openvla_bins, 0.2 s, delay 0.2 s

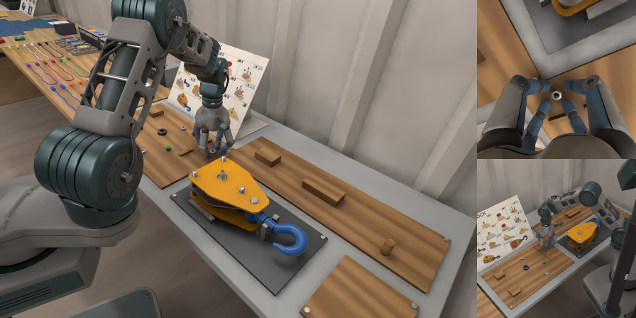R -83 -32 904, -5 80 60, -91 -28 30, 39, tips 0 -29 158, 29 0 158, 0 28 157, -29 0 158. Base. Camera 540, 5 -80 -60

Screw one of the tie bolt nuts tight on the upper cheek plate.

128 128 128 128 128 128 39 128 131 128 126 128 128 128 125 128 130 128 128 128 128 128
